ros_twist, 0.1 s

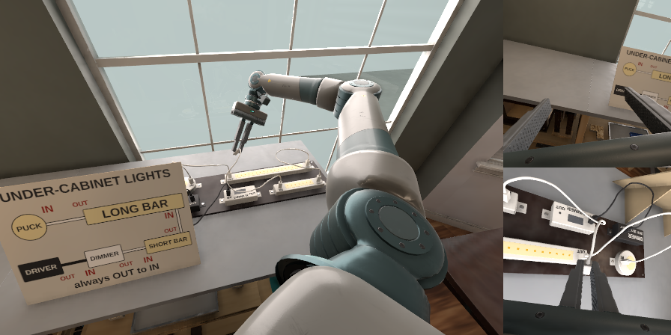R 537 -494 140, -6 60 -80, 60 66 45, 13. L 461 470 274, 76 -55 -35, -45 -83 32, 128. Base. Head -50 41. Camera 107 -65 568, 48 -58 -65, -77 -64 0

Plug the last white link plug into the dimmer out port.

right_twist: {linear: {x: -0.197, y: 0.079, z: -0.015}, angular: {x: 0.19, y: 1.11, z: -0.48}}
right_gripper: {position: 0.000}
left_twist: {linear: {x: 0.000, y: 0.000, z: 0.000}, angular: {x: 0.00, y: 0.00, z: 0.00}}
left_gripper: {position: 0.128}
cmd_vel: {linear: {x: 0.000, y: 0.000}, angular: {z: 0.00}}
head: {pan: 0.00, tilt: 0.00}
